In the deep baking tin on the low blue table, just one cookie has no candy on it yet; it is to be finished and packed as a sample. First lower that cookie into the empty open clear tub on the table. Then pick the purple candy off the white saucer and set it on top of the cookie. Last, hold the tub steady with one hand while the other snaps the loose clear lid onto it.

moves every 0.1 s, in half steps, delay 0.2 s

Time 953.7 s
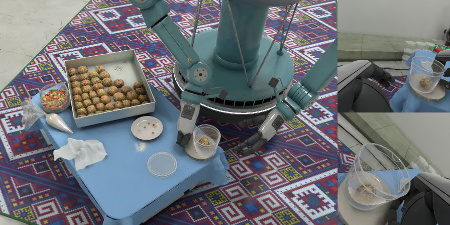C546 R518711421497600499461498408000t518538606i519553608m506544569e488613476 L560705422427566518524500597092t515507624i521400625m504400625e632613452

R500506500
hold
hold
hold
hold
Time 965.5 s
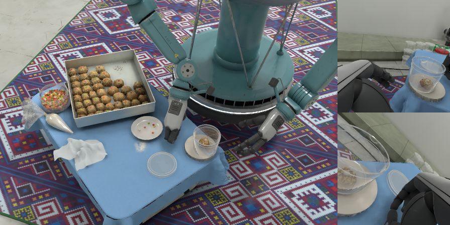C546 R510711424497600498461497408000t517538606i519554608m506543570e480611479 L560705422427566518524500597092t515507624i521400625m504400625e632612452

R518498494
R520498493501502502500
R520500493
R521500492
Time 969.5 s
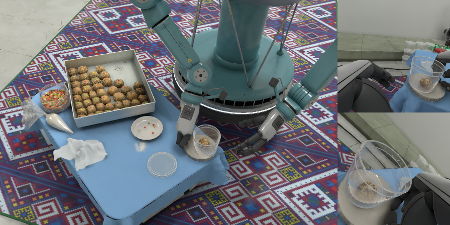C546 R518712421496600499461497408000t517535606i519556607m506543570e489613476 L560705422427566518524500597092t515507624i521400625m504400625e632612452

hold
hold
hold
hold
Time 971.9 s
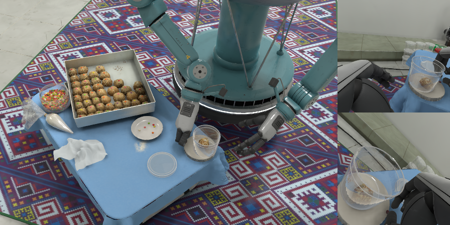C546 R517709421496600499461497408001t518535606i518559608m506543573e485612477 L560705422427566518524500597092t515507624i521400625m504400625e632612452

hold
Rm500500501
hold
hold
R494496502
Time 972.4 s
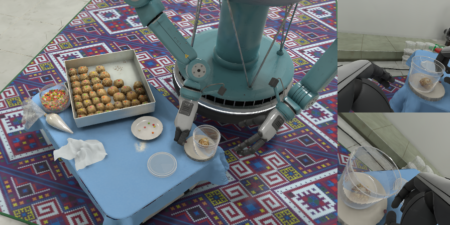C546 R517708421496600499461497408001t518535607i518559608m506543574e484612477 L560705422427566518524500597092t515507624i521400625m504400625e632613452

R486492505500502497500
R477486509502506496500
R474482512501510494500
R469480512499516496500
R468482511500524497500
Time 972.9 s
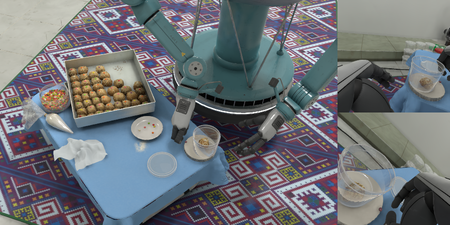C546 R513706423498600500458499409001t518535607i518559608m506543574e478611479 L560705422427566518524500597092t515507624i521400625m504400625e632613452

R473484510502530499500
R479488508500532500500
R482490506500530500500
R485494503500526500500e507500500
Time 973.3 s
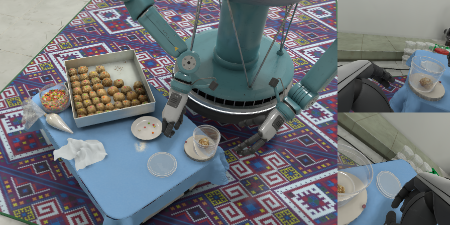C546 R508702425500600500442500418001t518535607i518559608m506543574e476611483 L560705422427566518524500597092t515507624i521400625m504400625e632613452

R490496503500518500500e506500495
R496498501501512502500e505502496
R498500501
R500500500500502500500
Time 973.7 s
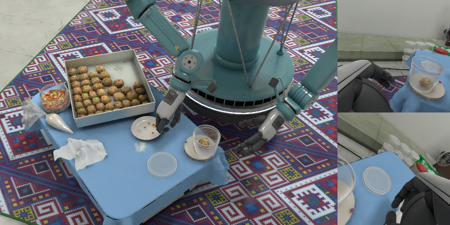C546 R505701426500600500430500429001t518535607i518559608m506543574e477611483 L560705422427566518524500597092t515507624i521400625m504400625e631612452

hold
R500500500
hold
Rt500496504i499504505
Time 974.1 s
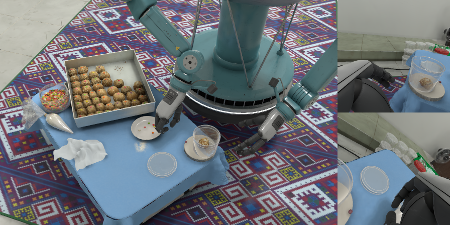C546 R505701426500600500428500430001t518535607i518560608m506543574e477611483 L560705422427566518524500597092t515507624i521400625m504400625e632613452

Rt500485514i497518515
Rt499467518i497536517
Rt499463513i498537510
Rt499469504i500528500
Rt498482498
Rt498491498
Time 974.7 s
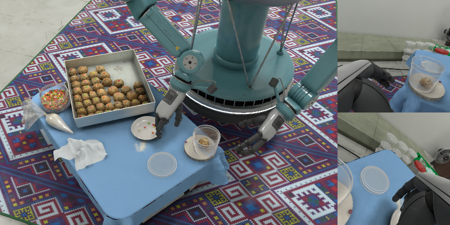C546 R505701426500600500428500430054t517501625i515597626m506543574e477611483 L560705422427566518524500597092t515507624i521400625m504400625e632613452

hold
hold
Rt500501501i500498501
R500500500500502500500t500511502i500488502 L498500501
R498498501502506499500t500516502i500482502 L498500504
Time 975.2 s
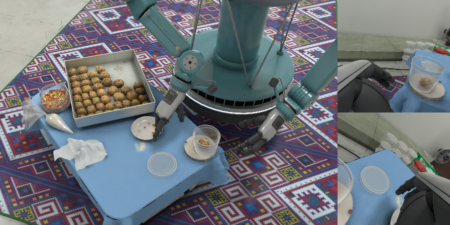C546 R505701426500600500428500430071t515488623i515605624m506543574e477611483 L560705422427566518524500597092t515507624i521400625m504400625e632613452

R498500501502510496500t500512501 L496500508
R497500500502512493500t500508500i500489500 L494500509
R497500500502516493500i500490500 L492500513
R496500501503520490500i500489500 L490500517
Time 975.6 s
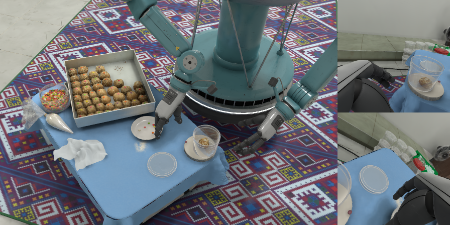C546 R504701426502600501425502434050t515501625i515588626m506543574e477612483 L560705423427566518524500597092t515507624i521400625m504400625e632613453

R496500501505524489500t500501498i500489500 L490498520
R494500502506526488500t500506499i500488500 L487498519
R496500501505528486500t500510500i500487500 L487500522
R496500501505530486500t500510500i500487500 L487500522
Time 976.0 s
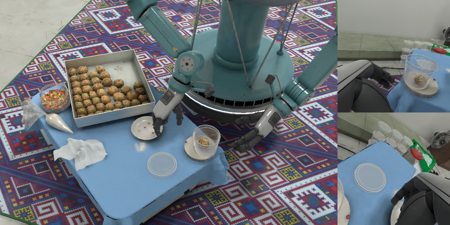C546 R504701426510600503416510447040t515505625i515575626m506543574e478612484 L558705426427566518524500597092t515507624i521400625m504400625e631613455

R497500502507532485500t500511500 L487500522
R497502502505534484500t500510500i500493500e501498494 L485500523501498502500
R497502500505536484500t500511500 L484500522501496502500
R498502497507536482500t500512500 L483500520501496502500
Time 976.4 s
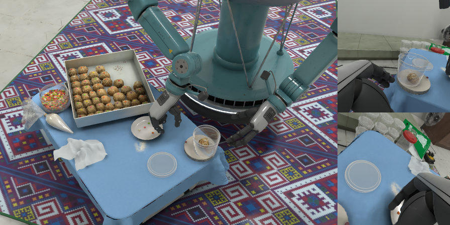C546 R503701427521598503408521467021t515517625i515562626m506543574e479612484 L555705431427566518524500597092t515507624i521400625m504400625e629613459

R503504498507534482500t500513500 L483500520501496502500
R504504499505534484500t500504499i501496498 L484500519500494500500
R506504498503532488500t501512496i502486495m500500498 L483500517498494501500
R508504497503528490500t500504500i500501500m500501500 L482500516500494503500
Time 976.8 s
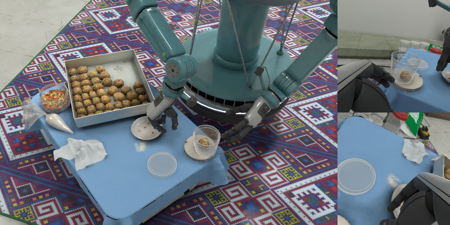C546 R504702426534594501406534493006t515530625i516559626m506543574e480612483 L551705436425565516521499598092t515507624i521400625m504400625e626614463

R510504497501524492500t500507499i500496499m500500499 L482500516
R512504496498522494500t501512496i502492496m500500497 L485500513500496500500
R514504495498522494500t499499501i499504501m500500501 L487500512500496500500
R514506495499520496500 L485500511501496502500
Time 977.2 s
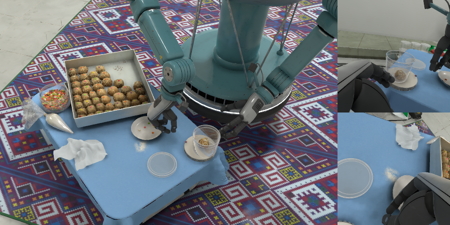C546 R506702425540591494409540512000t516537623i517553624m507543574e483613483 L548704439424564513517500598092t515507624i521400625m504400625e622614466

R512506496499518496500t499496502 L486500508501496502500
R512504496499516496500 L489500508500496500500
R508502497500512497500 L490500507500496500500
R508502497499510498500 L492500506
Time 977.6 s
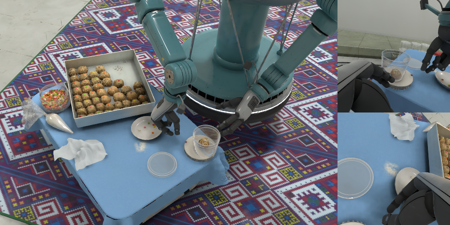C546 R509703424542590488414544525000t515535624i516557625m507544574e487613482 L545704441423563511514500599092t515507624i521400625m504400625e618614467

R505502496499508498500 L495502504
hold
L498500501
hold
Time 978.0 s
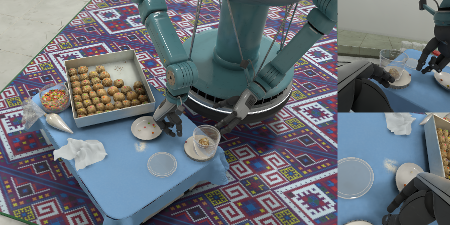C546 R510704424542589484416545530000t515535624i516558625m507544575e488613482 L543705442423563510513500599092t515507624i521400625m504400625e617614468

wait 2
R503502498
R508502497
R512504496
R514506495
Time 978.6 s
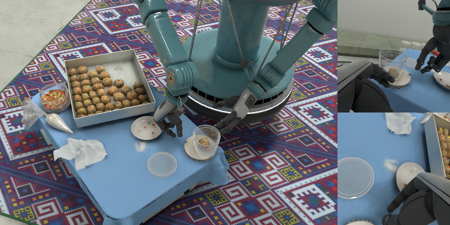C546 R511704423543589484416545530000t515535624i516558625m507544575e489613481 L543705442423563510513500599092t515507624i521400625m504400625e617614468

R517506493500502500500e508500484
R518506494
R518508494
R517506493
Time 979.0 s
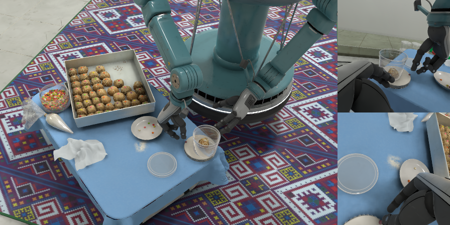C546 R514705422542589484416545531000t515535624i516558625m507544575e491613479 L543705442423563510513500599092t515507624i521400625m504400625e617614468

R512504496
R509504499
hold
hold
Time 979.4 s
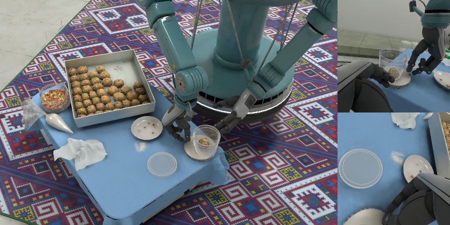C546 R517707421542589484416545531000t515535624i516558625m507544575e493613477 L543705442423563510513500599092t515507624i521400625m504400625e617614468

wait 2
R498504501
R498506504502498499500
R500506503
R500506500500500500500
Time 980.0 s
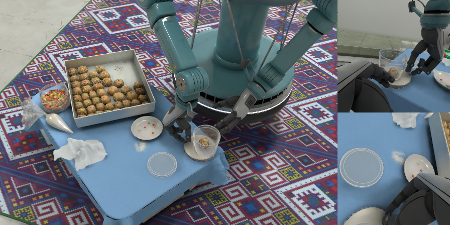C546 R517707421542589484416545531000t515535624i516558625m507544575e494613476 L543705442423563510513500599092t515507624i521400625m504400625e617614468

R502506499
R502506499
hold
hold
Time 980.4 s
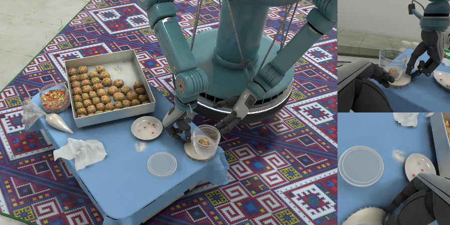C546 R517708421543589485416545531000t515535624i516558625m507544575e494613476 L543705442423563510513500599092t515507624i521400625m504400625e617614468

hold
R502502499
R503504498
R503504498
hold
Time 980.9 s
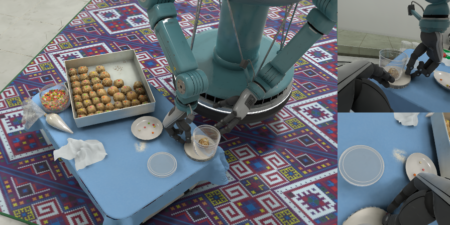C546 R517709421543589485416546531000t515535624i516558625m507544575e495613475 L543705442423563510513500599092t515507624i521400625m504400625e617614468

hold
hold
hold
hold
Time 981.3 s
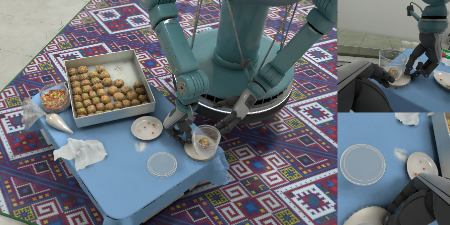C546 R518709421543589485416545531000t515535624i516558625m507544575e495613475 L543705442423563510513500599092t515507624i521400625m504400625e617614468

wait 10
R498500501
hold
hold
hold
hold
hold
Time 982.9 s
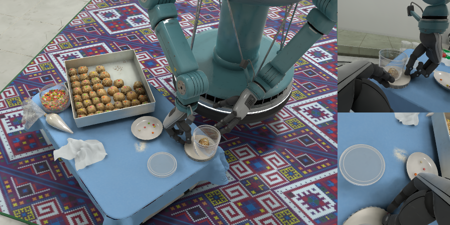C546 R517709421543589485416545531000t515535624i516558625m507544575e495613475 L543705442423563510513500599092t515507624i521400625m504400625e617614468

hold
hold
hold
hold
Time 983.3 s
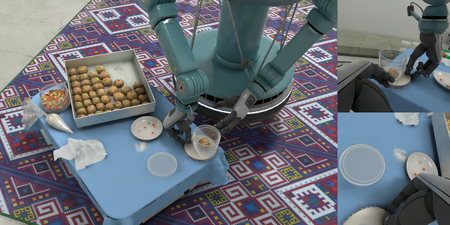C546 R517709421543589485416545531000t515535624i516558625m507544575e495613475 L543705442423563510513500599092t515507624i521400625m504400625e617614468

R502498499
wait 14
R498502501
hold
hold
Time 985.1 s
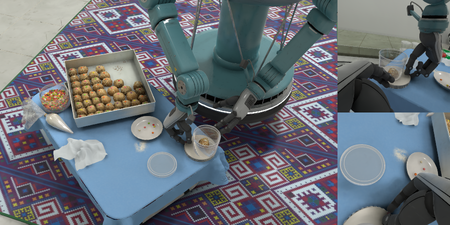C546 R518709421543589485416545531000t515535624i516558625m507544575e495613475 L543705442423563510513500599092t515507624i521400625m504400625e617614468

hold
hold
hold
hold
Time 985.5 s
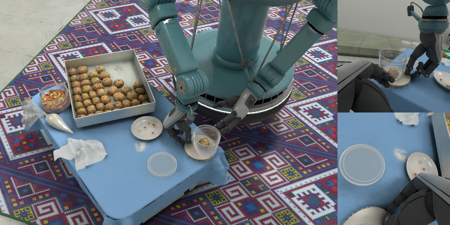C546 R517709421543589485416545531000t515535624i516558625m507544575e495613475 L543705442423563510513500599092t515507624i521400625m504400625e617614468

Rt500502500i500499500
Rt500503499m500500499
Rt500502500
Rt500503499i500498499
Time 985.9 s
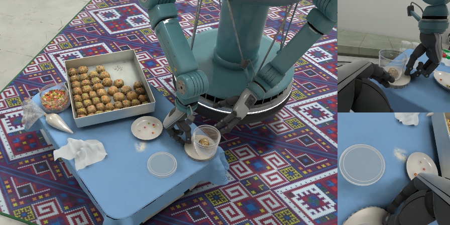C546 R517709421543589485416545531000t515536624i516557625m507544574e495613475 L543705442423563510513500599092t515507624i521400625m504400625e617614468

Rm500500499
Ri500499500m500500498
hold
hold
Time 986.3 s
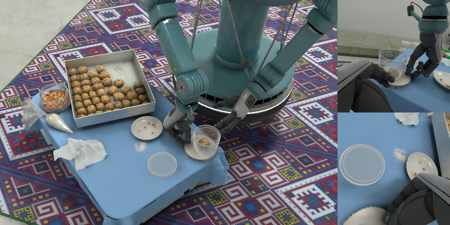C546 R517709421543589485416545531000t515538624i516556625m507544573e495613475 L543705442423563510513500599092t515507624i521400625m504400625e617614468

Rt500501500
Rm500500499
hold
hold
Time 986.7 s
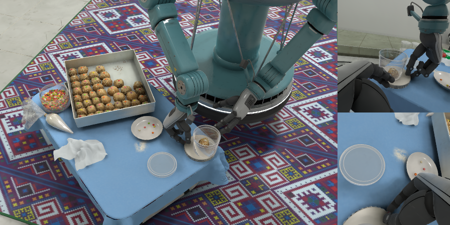C546 R517709421543589485416545531000t515538624i516557625m507544572e495613475 L543705442423563510513500599092t515507624i521400625m504400625e617614468

Ri500498500
hold
Rt500502500i500498499
Ri500498499
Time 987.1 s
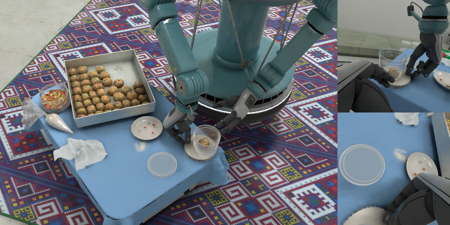C546 R517709421543589485416545531000t515538624i516556626m507544571e495613475 L543705442423563510513500599092t515507624i521400625m504400625e617614468

hold
hold
hold
R501498502
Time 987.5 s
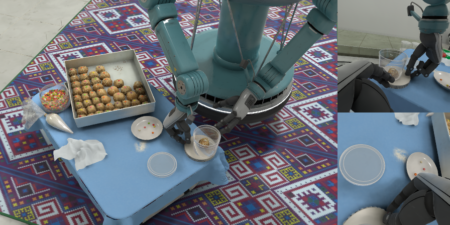C546 R517709421543589485416545531000t515538625i516556625m507544571e495613475 L543705442423563510513500599092t515507624i521400625m504400625e617614468

R501496502
R500496500
R500496500
R498496501
hold
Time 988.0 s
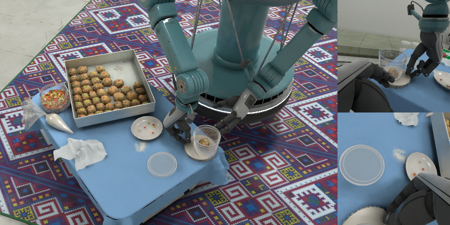C546 R517708421543589485416545531000t515538625i516556625m507544571e495613476 L543705442423563510513500599092t515507624i521400625m504400625e617614468

hold
hold
R497492500500496500500
R496482501500490500500
R490470503500484503500
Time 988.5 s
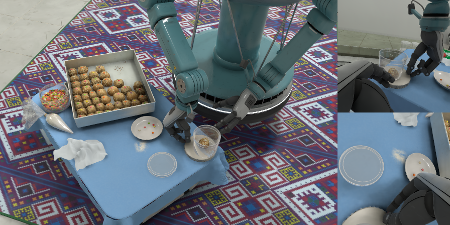C546 R517708421543589485416545530000t515538625i516556625m507544571e494613476 L543705442423563510513500599092t515507624i521400625m504400625e617614468

R488462504500478503500
R487458502500472503500
R488458501501468502500
R493464500500466503500e464494504
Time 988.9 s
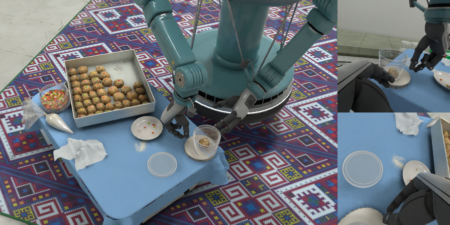C546 R515701422543590490412544519000t515538625i516556625m507544571e488613481 L543705442423563510513500599092t515507624i521400625m504400625e617614468

R499470498500466503500
R502476499501466504500
R503480498501468504500
R502480496500468503500
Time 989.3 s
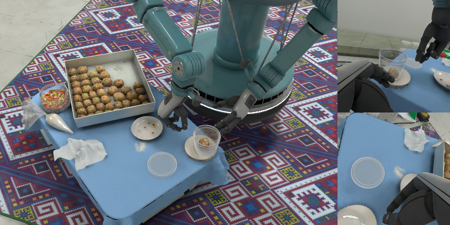C546 R514694422542591501409542497000t515538625i516556625m507544571e482612481 L543705442423563510513500599092t515507624i521400625m504400625e617614468

R502480496500466503500
R503482498498466504500
R506484498498466504500
R505488496500468503500
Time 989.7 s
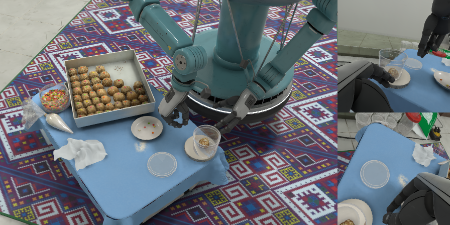C546 R514690422538592510412539475000t515538625i516556625m507544571e478611480 L543705442423563510513500599092t515507624i521400625m504400625e617614468

R509492496498468501500e483492487
R511494495497466500500
R512496496496466501500
R512498496496466501500
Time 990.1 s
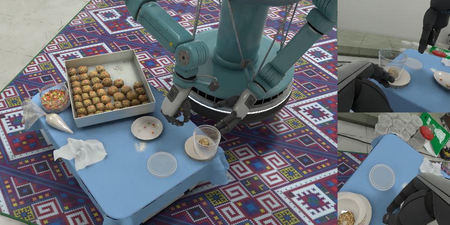C546 R516687422533593518420537453000t515538625i516556625m507544571e475610478 L543705442423563510513500599092t515507624i521400625m504400625e617614468

R512500496497468500500
R514500495497468500500
R514498495496466501500
R512498496496466501500
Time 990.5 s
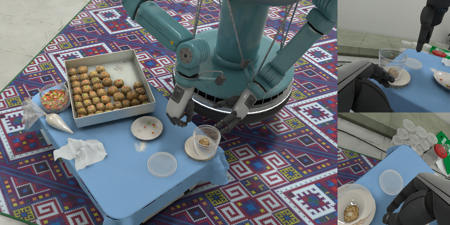C546 R518687421528593523434536434000t515538625i516556625m507544571e473609477 L543705442423563510513500599092t515507624i521400625m504400625e617614468

R512498496497468500500e487492485
R513500498497468500500
R514498495497466500500
R513498498497466500500
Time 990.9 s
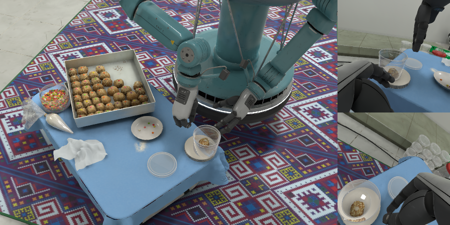C546 R521687420521594526452533419000t515538625i516556625m507544571e471608474 L543705442423563510513500599092t515507624i521400625m504400625e617614468

R512498496497466500500
R513500498496468501500
R514500495496468501500
R513500498497466500500
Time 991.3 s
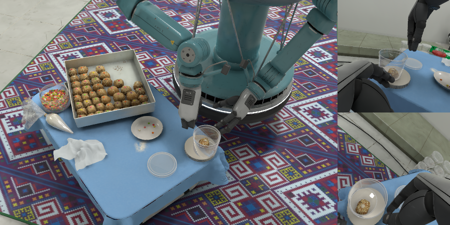C546 R523686420514595528473531409000t515538625i516556625m507544571e470606472 L543705442423563510513500599092t515507624i521400625m504400625e617614468

R513502498499466498500
R512502496499466498500e492490476
R515504497499468498500e496490474
R513506498500468500500t501503499
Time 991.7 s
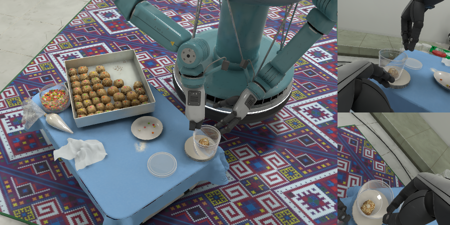C546 R526687419507595529497529404000t515538625i516556625m507544571e468605468 L543705442423563510513500599092t515507624i521400625m504400625e617614468

R513506498500466500500
R513506498500466497500
R515506497500466497500
R516506498500466497500
